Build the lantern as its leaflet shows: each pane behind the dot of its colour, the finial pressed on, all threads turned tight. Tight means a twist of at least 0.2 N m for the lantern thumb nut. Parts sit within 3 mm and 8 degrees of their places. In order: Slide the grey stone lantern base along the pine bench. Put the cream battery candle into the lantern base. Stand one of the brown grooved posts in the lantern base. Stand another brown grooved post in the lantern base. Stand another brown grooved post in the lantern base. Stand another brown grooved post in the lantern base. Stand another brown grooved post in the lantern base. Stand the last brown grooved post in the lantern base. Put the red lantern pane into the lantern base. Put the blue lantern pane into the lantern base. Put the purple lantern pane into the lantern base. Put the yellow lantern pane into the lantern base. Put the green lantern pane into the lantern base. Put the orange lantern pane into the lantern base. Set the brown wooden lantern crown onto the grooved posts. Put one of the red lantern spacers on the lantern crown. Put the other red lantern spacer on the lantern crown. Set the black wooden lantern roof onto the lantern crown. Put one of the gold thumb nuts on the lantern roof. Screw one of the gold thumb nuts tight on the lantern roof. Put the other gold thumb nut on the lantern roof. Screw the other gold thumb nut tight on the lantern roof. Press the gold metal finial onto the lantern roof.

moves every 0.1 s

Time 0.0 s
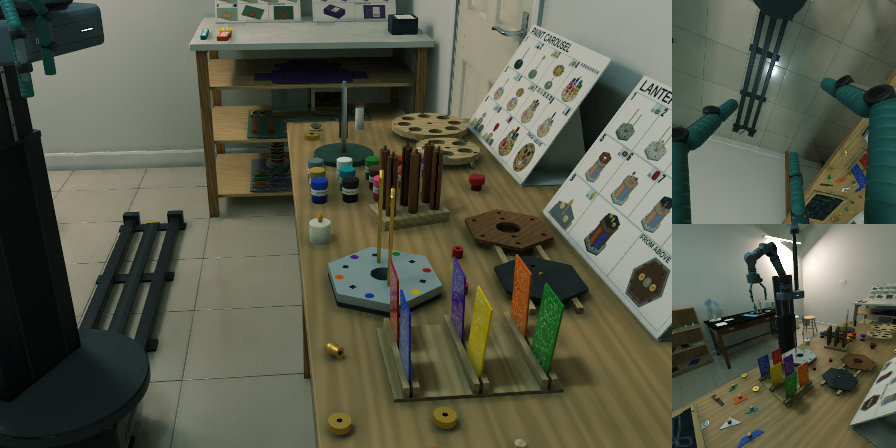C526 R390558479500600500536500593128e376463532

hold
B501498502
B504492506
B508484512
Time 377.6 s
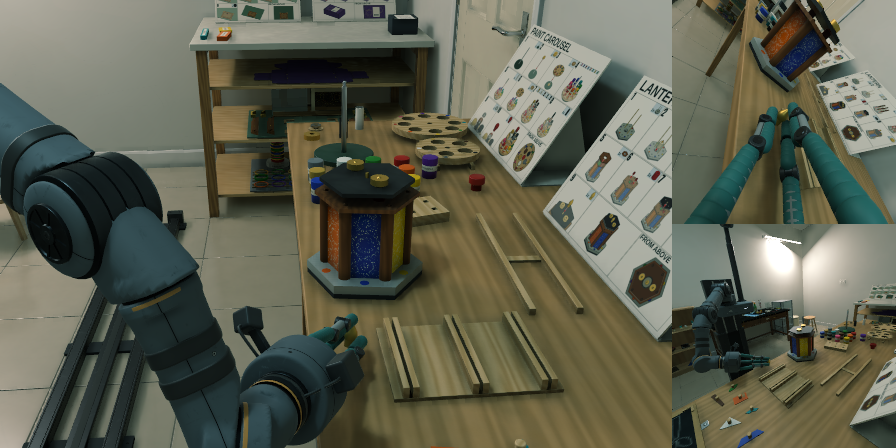C526 R505626429534522591508403521020e449561379

R500505500501501500500
hold
R500500500
hold
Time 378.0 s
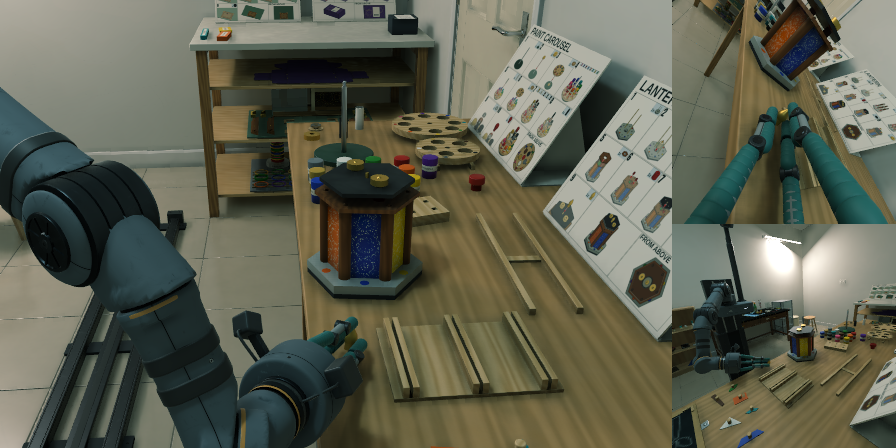C526 R505627429535522591508402520020e448563379

hold
R500503500
R500505500499499500500
R500506499499499499500
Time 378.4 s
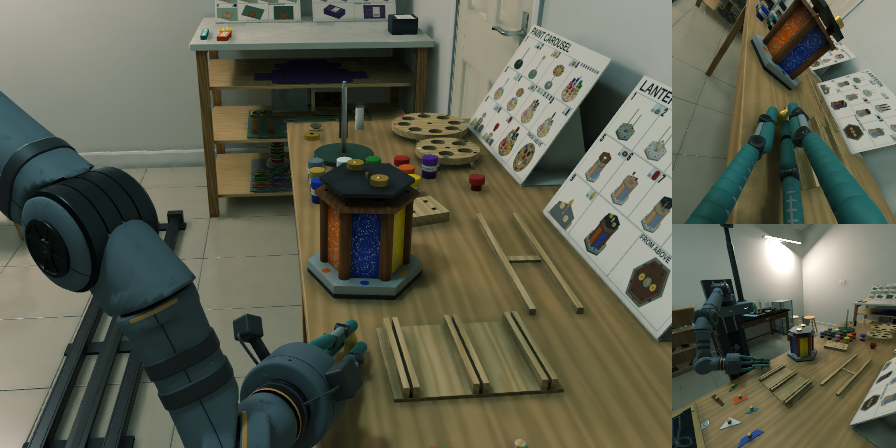C526 R505628429534523591507403521020e448565380

R500505500499500499500
R499505500
R500504500
R501503500
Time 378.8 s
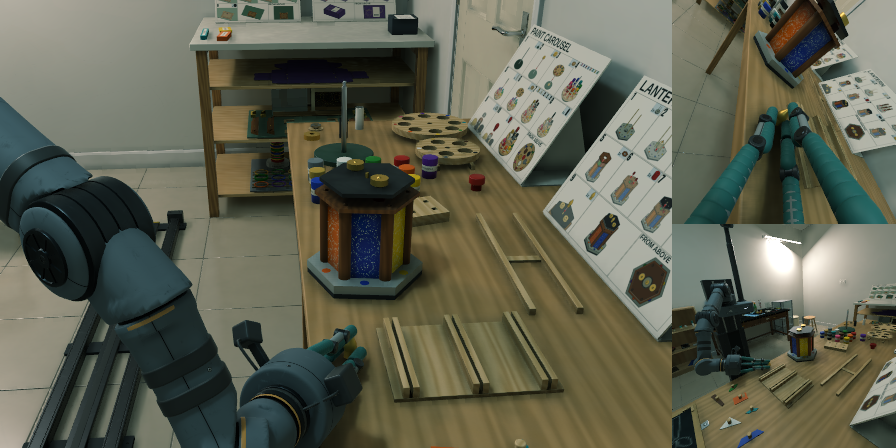C526 R504630429535523591507403522020e447567380

R500503500
R500500500
hold
hold
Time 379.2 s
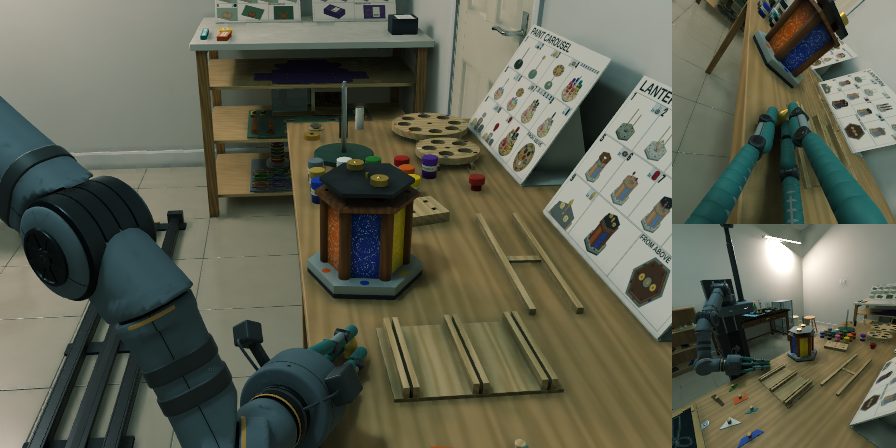C526 R505630429535523591507403522020e447567380

hold
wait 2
R500500500500500500510
R500500500500500500508
hold
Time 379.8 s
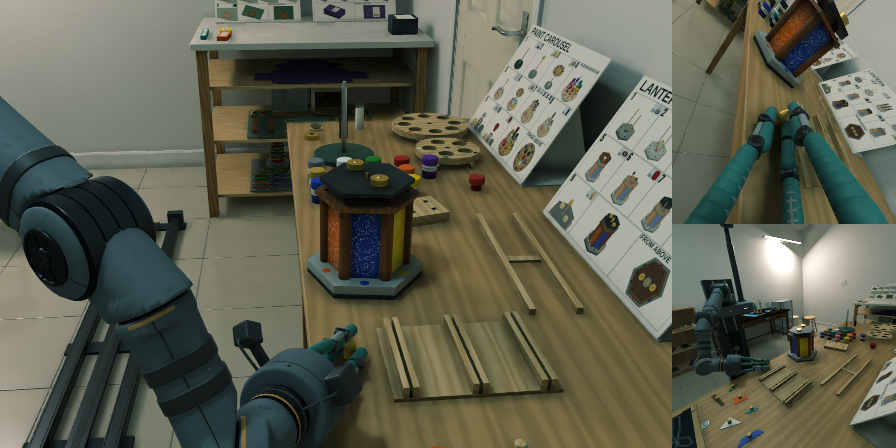C526 R504630429535523591507403522025e447567380

hold
R500496498
R498489495
R498483493497500501500
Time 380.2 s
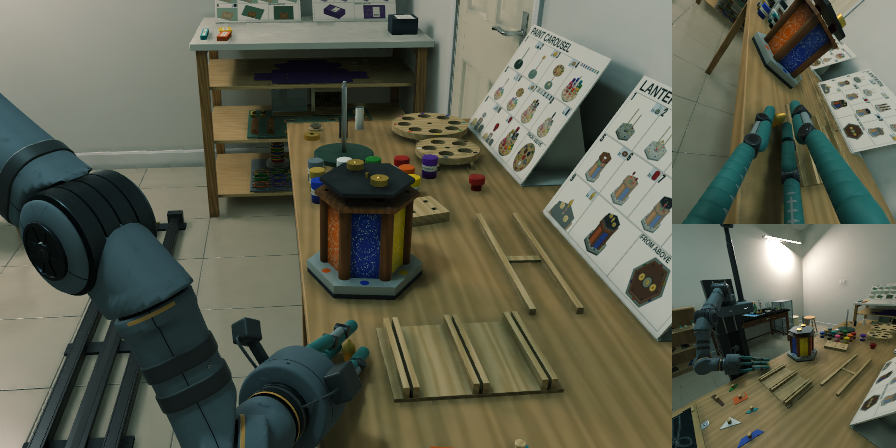C526 R504628428535523591507403522028e448564379

R498480493491499504500
R499480495485498507500
R499482497481498510500
R500485500479498511500
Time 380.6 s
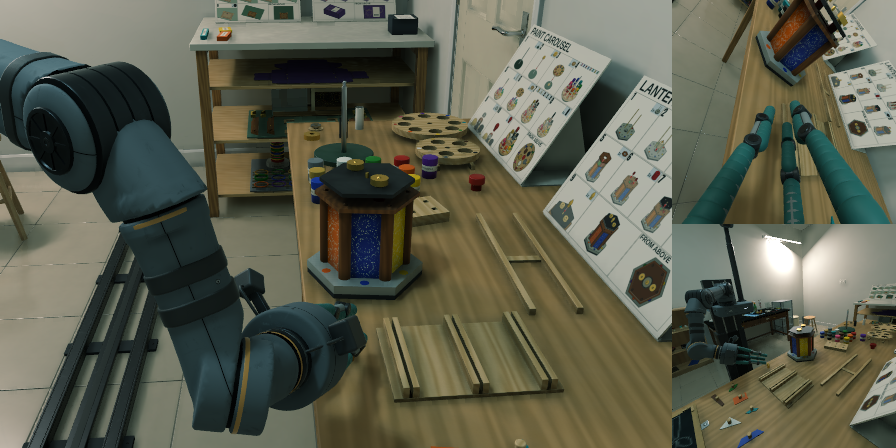C526 R504620425531543584515410541028e454538379

R502488503478498512500
R503492505478498512500
R504496506478498512500
R504499506477498512500
